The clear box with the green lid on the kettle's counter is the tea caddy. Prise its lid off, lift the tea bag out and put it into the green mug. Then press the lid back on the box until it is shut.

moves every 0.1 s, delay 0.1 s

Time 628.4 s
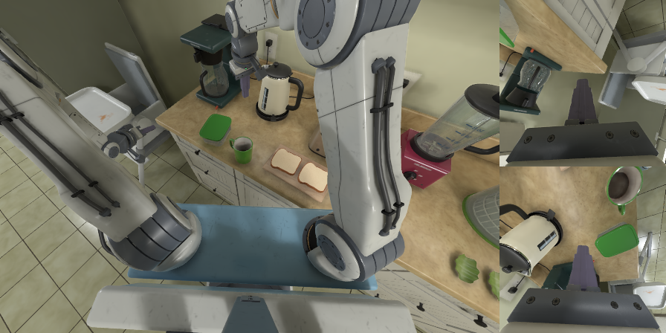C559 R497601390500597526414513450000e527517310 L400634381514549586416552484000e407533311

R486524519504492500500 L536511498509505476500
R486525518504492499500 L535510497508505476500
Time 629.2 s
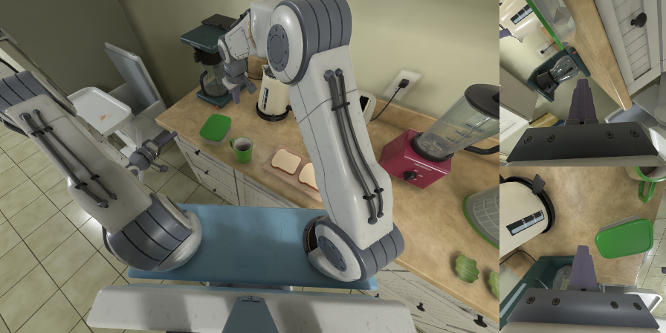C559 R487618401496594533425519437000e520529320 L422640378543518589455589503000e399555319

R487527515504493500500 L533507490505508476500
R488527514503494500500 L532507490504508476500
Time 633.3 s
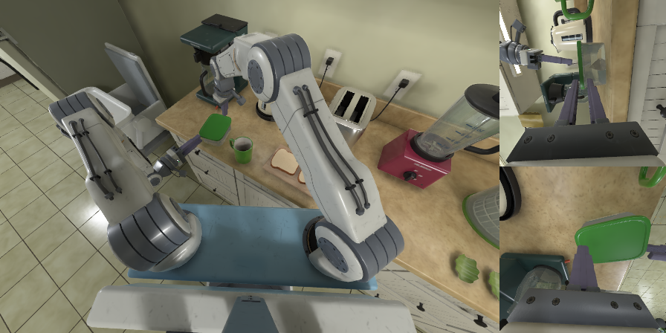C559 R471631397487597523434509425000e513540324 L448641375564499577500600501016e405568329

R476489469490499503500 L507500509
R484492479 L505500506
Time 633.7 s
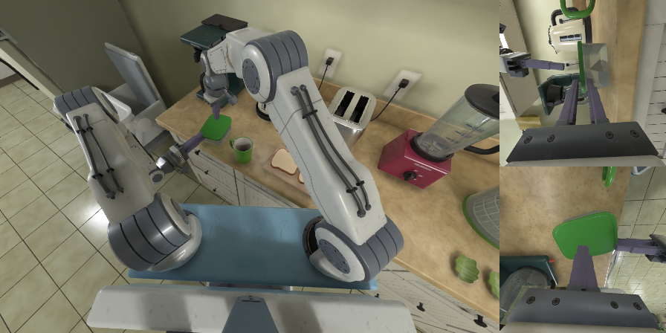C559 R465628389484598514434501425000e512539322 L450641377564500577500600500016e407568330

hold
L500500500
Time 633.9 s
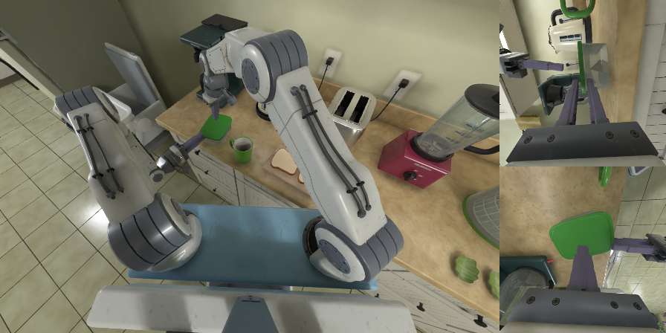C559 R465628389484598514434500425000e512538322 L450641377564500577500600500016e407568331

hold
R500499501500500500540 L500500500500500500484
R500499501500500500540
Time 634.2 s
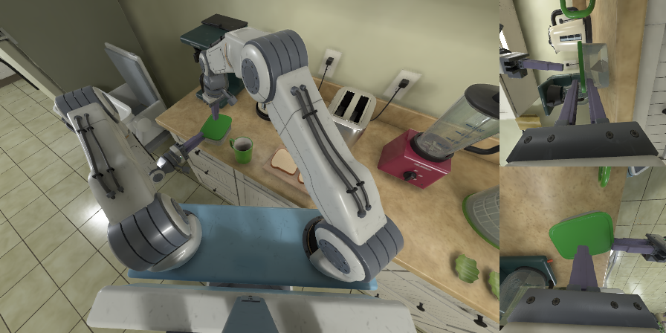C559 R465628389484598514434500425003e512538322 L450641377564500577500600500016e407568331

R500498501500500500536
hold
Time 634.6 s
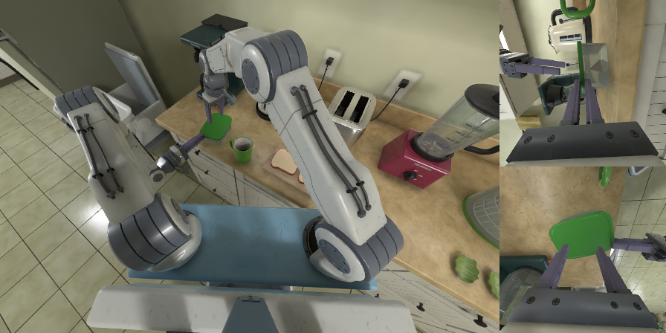C559 R465628389484598514434500425054e512539322 L450641377564500577500600500008e407568331

L498494499502500495500
R500498501 L495484498502500496500
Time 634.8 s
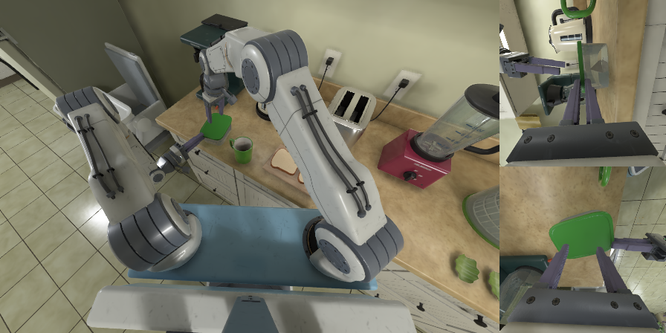C559 R465627389484598514434500425054e512538322 L450641377564498577502600500008e407569331

L484479499501500498500
L468481504500500500500
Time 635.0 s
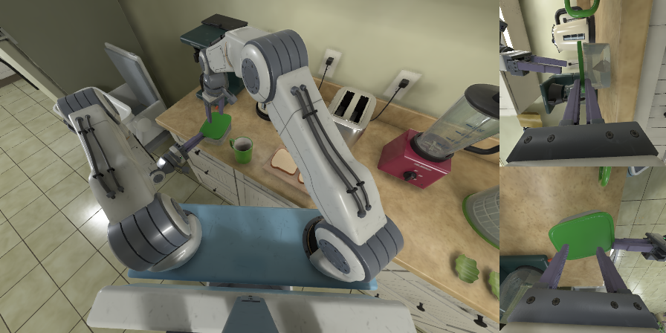C559 R465627389484598514434500425054e512538322 L449639377564496577505600502008e406567330

R500500500 L453487509499500502500
L444493513499500503500
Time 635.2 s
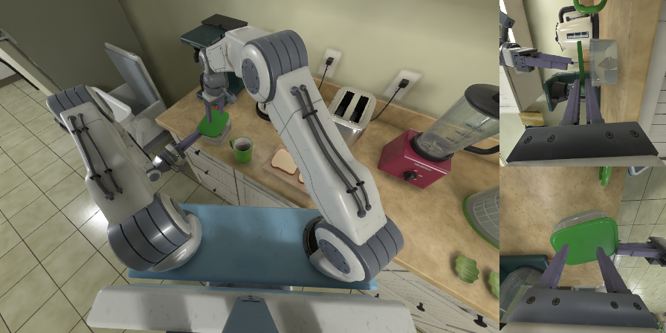C559 R465627389484598514434500425054e512539322 L444635377564496577505600502008e403564326

L443496514499499504500
L448499513
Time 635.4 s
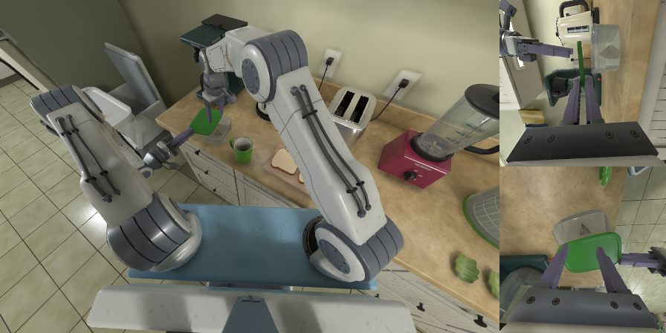C559 R465627389484598514434500425054e512539322 L435634379564497576503600501008e400563323

L460499509499499503500
L476500505
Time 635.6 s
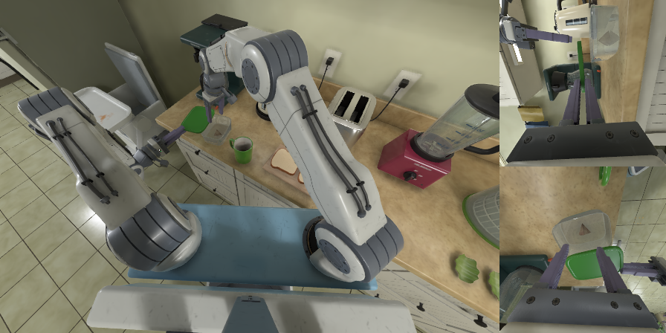C559 R465627389484598514434500425054e512539322 L426634382564499577501600501008e398564321

hold
hold
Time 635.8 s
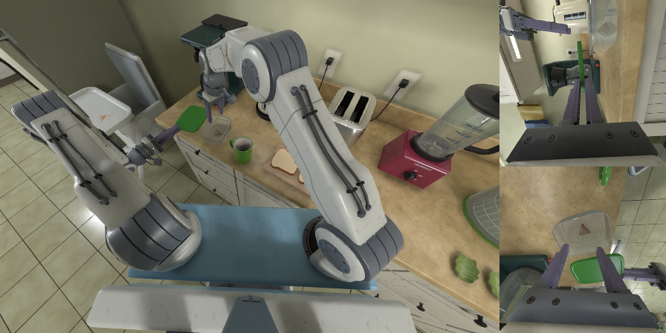C559 R465627389484598514434500425054e512539322 L423634382564500577500600500008e397563320

hold
hold
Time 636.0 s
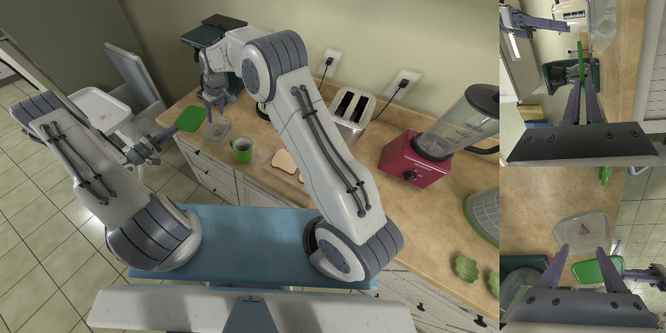C559 R465627389484598514434500425054e512539322 L422634382564500577500600500008e397563320

R498516501
R497532501
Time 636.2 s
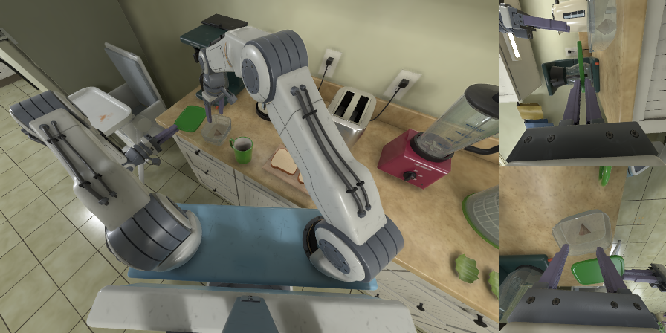C559 R465628389484598514434500425054e511539322 L422634382564500577500600500008e397563320

R496549502
R495554503
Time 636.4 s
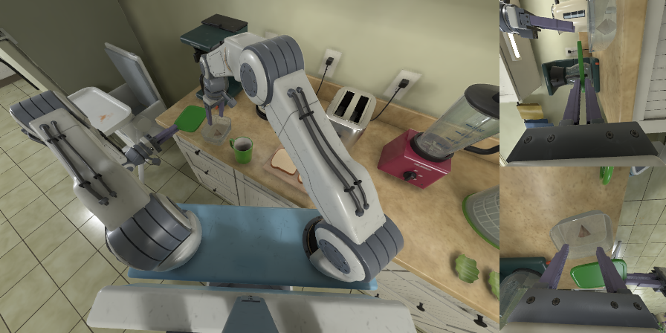C559 R464635390484598514434500425054e510543324 L422634382564500577500600500008e397563320

R496551503
R496542503
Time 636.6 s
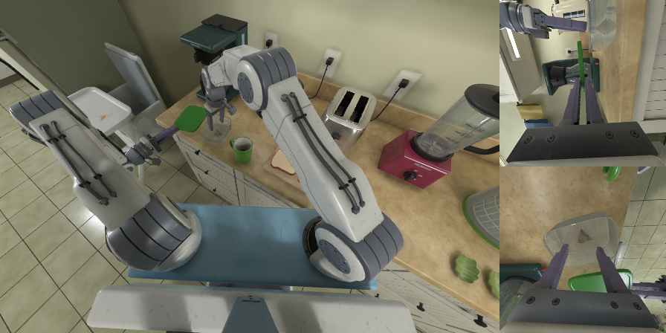C559 R463644390484598514434500425054e509548326 L422634382564500577500600500008e397563320

R498527502
hold
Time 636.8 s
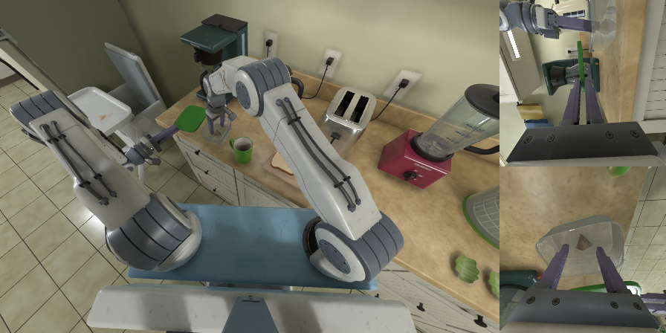C559 R463649390484598514434500425054e508552327 L422634382564500577500600500008e397563320

hold
hold
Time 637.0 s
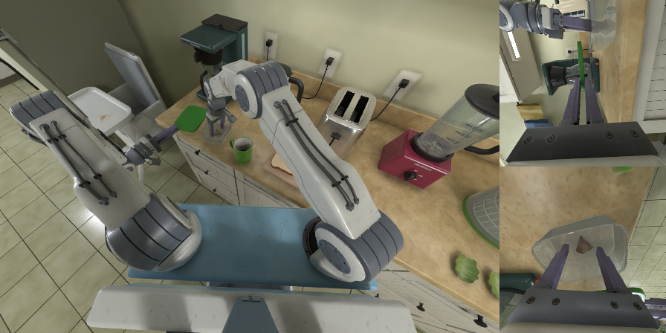C559 R463651391484598514434500425054e508553328 L422634382564500577500600500008e397563320

hold
R500500500500500500460
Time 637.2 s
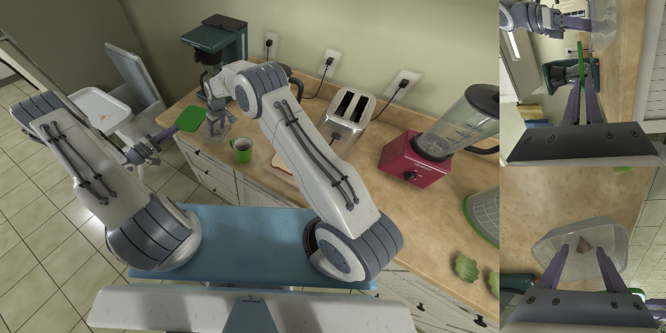C559 R463651391484598514434500425054e508553328 L422634382564500577500600500008e397563320

R499500500500500500460
R499500500500500500471
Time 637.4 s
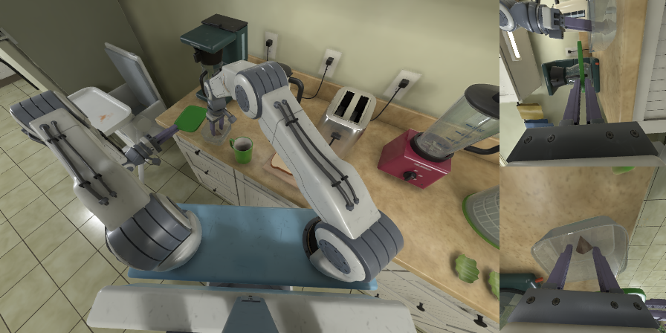C559 R463651391484598514434500425014e508553328 L422634382564500577500600500008e397563320

hold
R500500500500500500497
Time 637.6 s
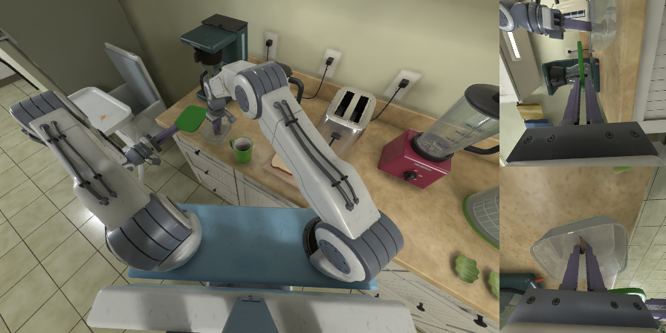C559 R463651391484598514434500425011e507553328 L422634382564500577500600500008e397563320

R500497500
R500483500500500500504
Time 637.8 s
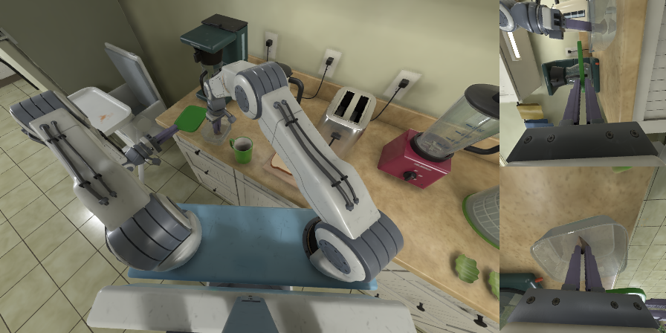C559 R463651391484598514434500425006e507553328 L422634382564500577500600500008e397563320

R500466500
R500448500
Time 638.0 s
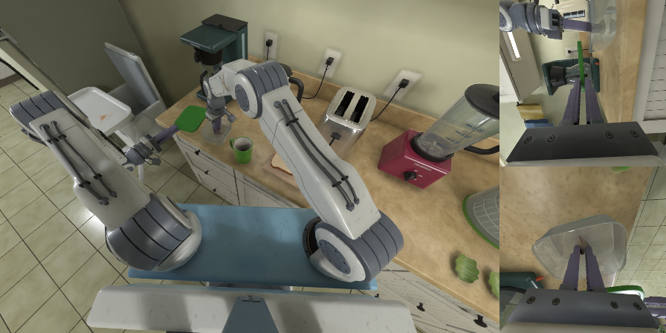C559 R463647391484598514434500425010e508550327 L422634382564500577500600500008e397563320

R502438499
R508435492499500499500
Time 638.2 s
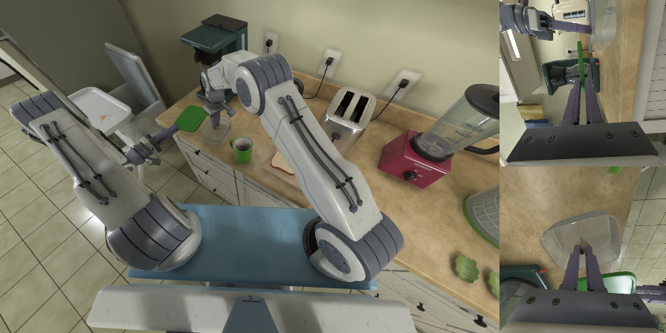C559 R463637391484598514434500424010e509545325 L422634382564500577500600500008e397563320

R517439483498500498500
R529455470496500496500
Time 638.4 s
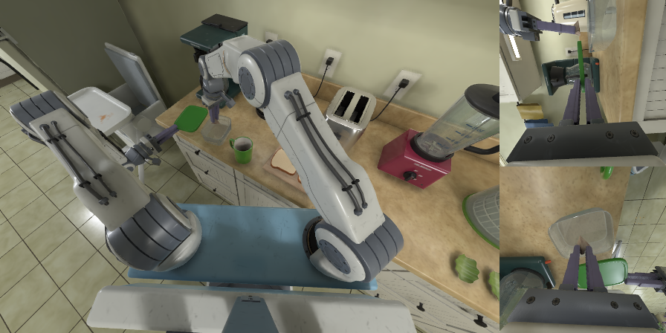C559 R464627389485598514434500424010e511539322 L422634382564500577500600500008e397563320

R540473459495500494500
R547490451494500493500
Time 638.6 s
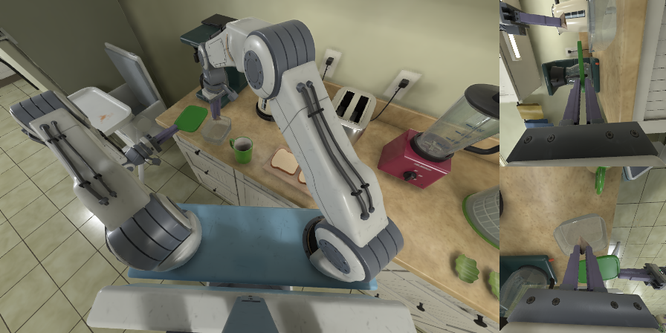C559 R470621383488599511434500424010e514531318 L422634382564500577500600500008e397563320

R551499448493500493500
R551503448493500493500
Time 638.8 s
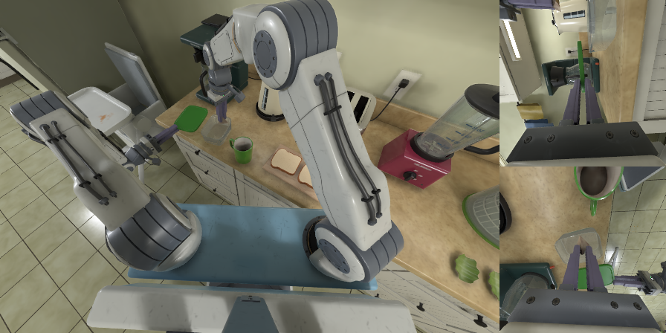C559 R478620375491599508434500425010e518524314 L422634382564500577500600500008e397563320

R550504449493500493500
R545504454494500493500
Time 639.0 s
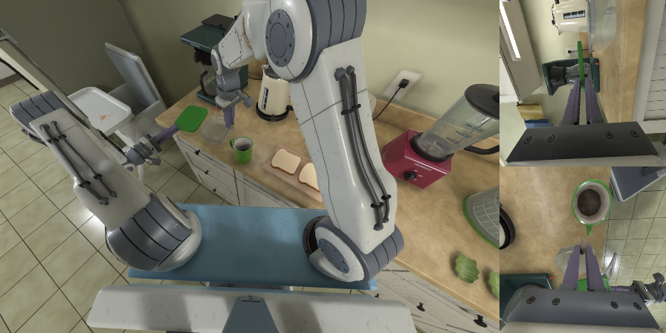C559 R486621367495600504434500425010e521519310 L422634382564500577500600500008e397563320

R538504461495500494500
R525503474
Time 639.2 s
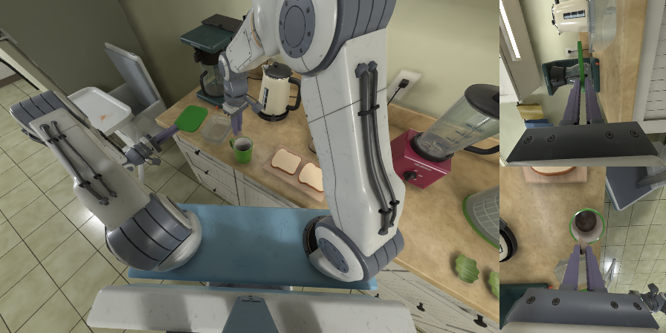C559 R493622360498600502434500425010e524516307 L422634382564500577500600500008e397563320

R513501486
hold
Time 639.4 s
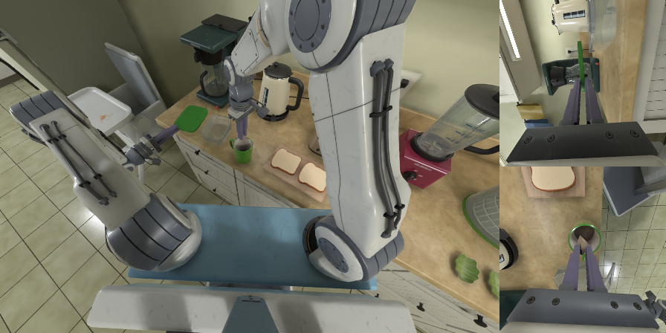C559 R496622357500600501434500425010e525515305 L422634382564500577500600500008e397563320

hold
hold
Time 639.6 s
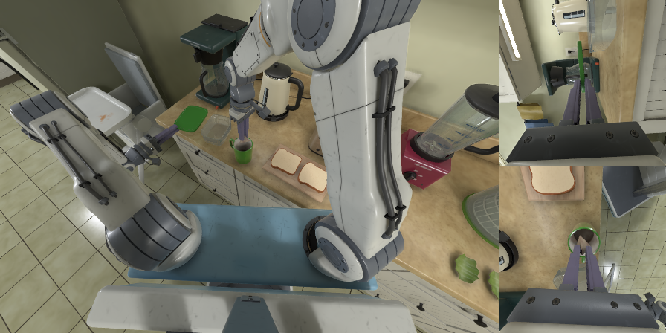C559 R496622356500600500434500425010e525514305 L422634382564500577500600500008e397563320

hold
R498513500
R497527499
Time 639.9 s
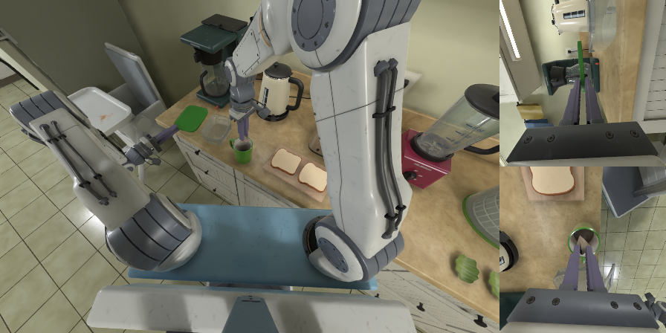C559 R496622356500600500434500425010e525515305 L422634382564500577500600500008e397563320

R497541499
R498547500
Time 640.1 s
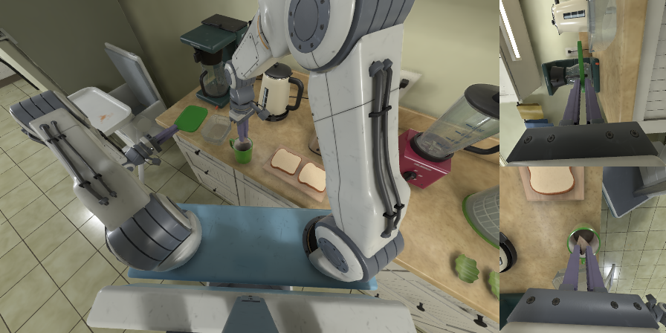C559 R496627356500600500434500425010e523517308 L422634382564500577500600500008e397563320

R499549500
R500549500
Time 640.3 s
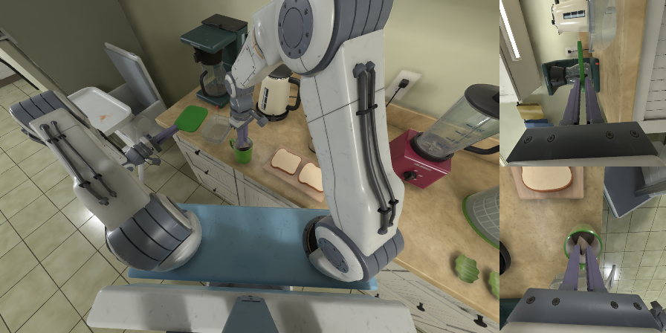C559 R495634356500600500434500424010e521521311 L422634382564500577500600500008e397563320

R500543499
R500535500
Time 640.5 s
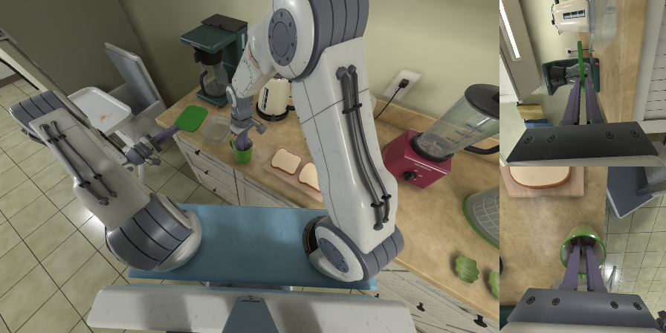C559 R495642356500600500434500424010e519525315 L422634382564500577500600500008e397563320

R500522500
hold
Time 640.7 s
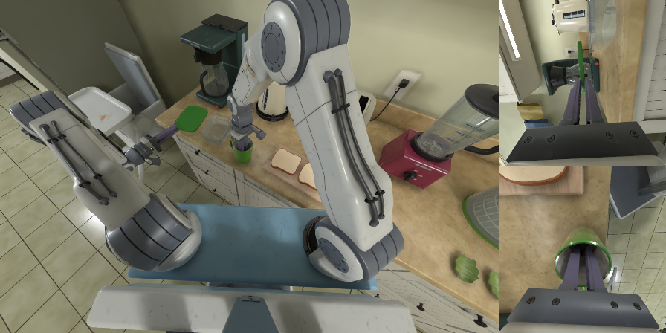C559 R495648356500600500434500425010e518527317 L422634382564500577500600500008e397563320

R500504500
hold
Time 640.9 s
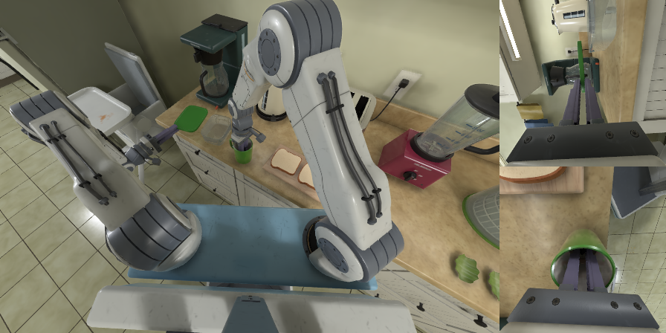C559 R495650356500600500434500425010e518528317 L422634382564500577500600500008e397563320

hold
hold
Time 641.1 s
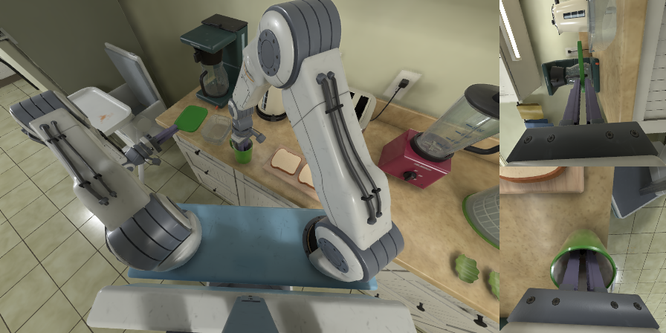C559 R495650356500600500434500425010e518528317 L422634382564500577500600500008e397563320

R500500500500500500522 L513500496501500498500
R500497500 L528501491502500496500
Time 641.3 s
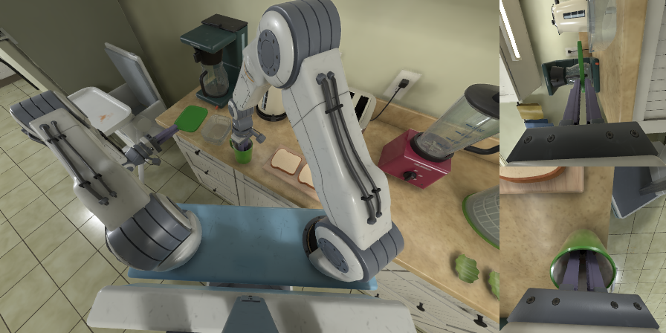C559 R495650356500600500434500425010e518528317 L422634382564500577500600500008e397563320

R500485500 L544503486503500493500
R500470500 L552504484504501492500
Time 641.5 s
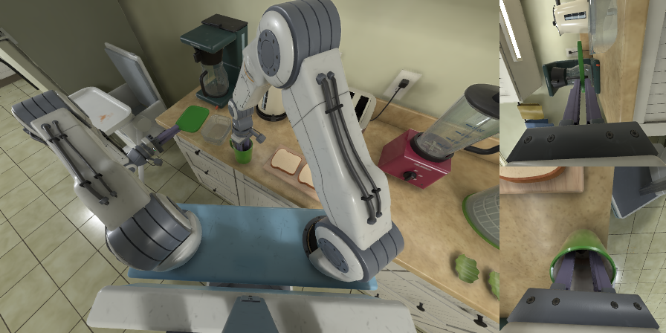C559 R495650356500600500434500425032e518527317 L427634381564498577502600501008e398564322

R500453500 L553506484504501492500
R500442501 L549509487504501493500
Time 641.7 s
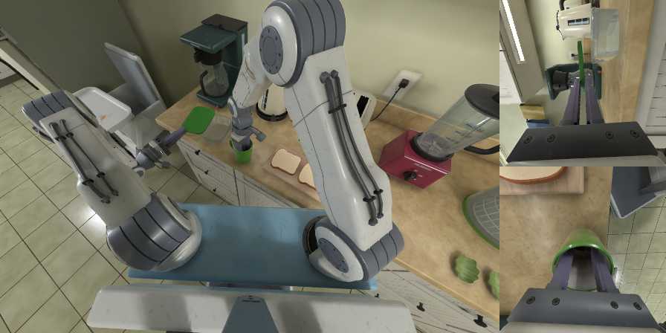C559 R495645356500600500434500425032e520524314 L436635378564493577507600503008e401567325

R497437505500500501500 L537513492
R492439512501500501500 L526516498
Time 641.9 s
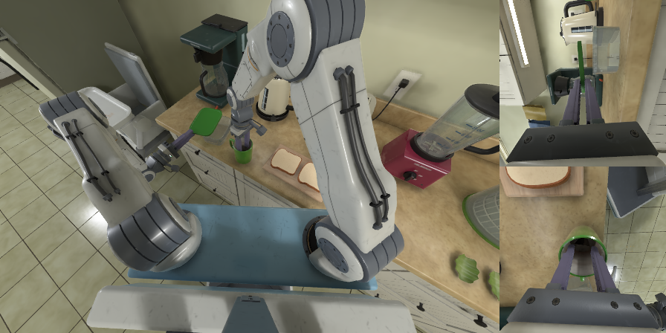C559 R495635356500600500434500424032e522519310 L443637376564489576511599505008e404571328

R481455526502500503500 L519514503
R470473540504500505500 L516509506
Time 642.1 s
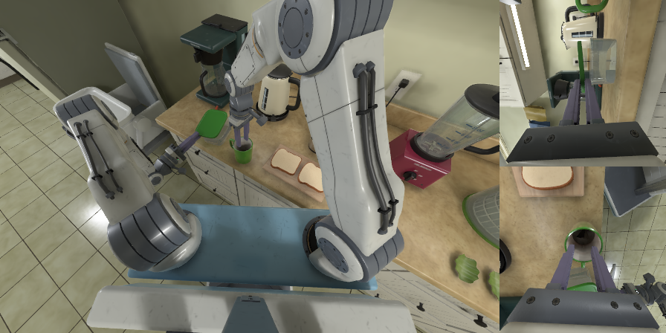C559 R494625358499600501434500425032e524517307 L447639376564488576512599506008e405574330

R462489551505500506500 L512504505498500500500
R459498556506500507500 L507501503496500501500
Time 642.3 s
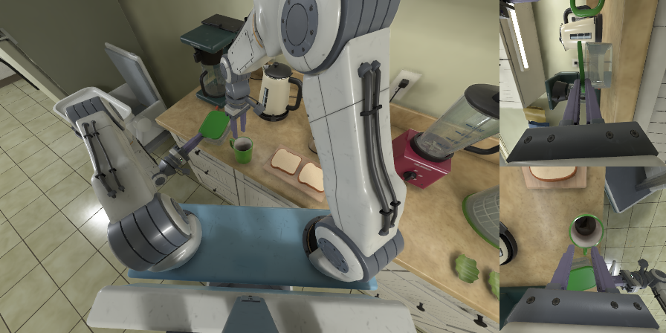C559 R489621365496600503434500425032e522520310 L450641377564488576512599506008e407575332

R458504557506500507500 L502499500496500502500
R459511556506500507500 L500499500498500504500
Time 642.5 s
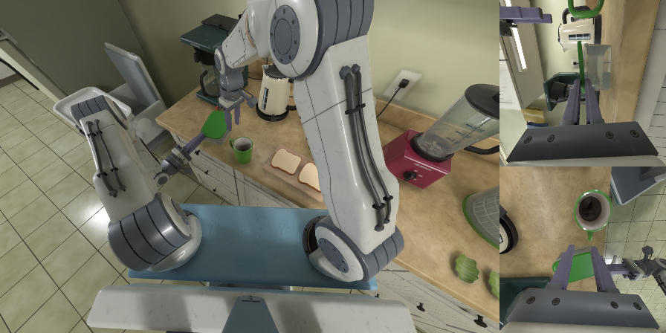C559 R482621374493600506434500425032e519525315 L451641377564490577511599504008e408574332

R463523551506500506500 L499500499500500507500
R468533543505500505500 L499502500501500510500
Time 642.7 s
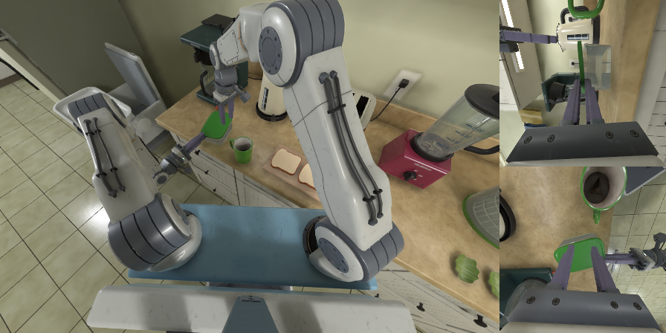C559 R476622383489599509434500425032e516533320 L451641377564492577509600503008e408572332

R476537532504500504500 L499501500
R484534522503500503500 L500501500501500505500
